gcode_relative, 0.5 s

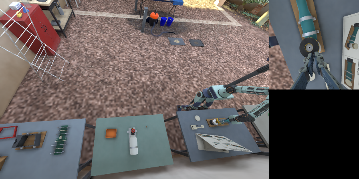R 411 -225 1000, -1 0 -100, 100 0 -1, 8. Base. Camera 455 -1507 2117, -45 13 -88, 10 99 10

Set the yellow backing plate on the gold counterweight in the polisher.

G91 G1 X0.8 Y-0.4 Z1.9 A0.0 B0.0 C0.0 S5.2
